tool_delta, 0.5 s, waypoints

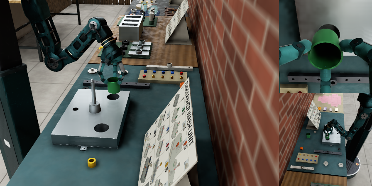R -117 565 1133, 1 100 0, -81 1 59, 50, tips 0 -33 152, 29 17 152, -29 17 152. Base. Camera 1504, 0 49 87, 100 0 0

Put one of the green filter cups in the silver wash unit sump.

R503505510499500500485t500514495i483490494m517491494 B500500500
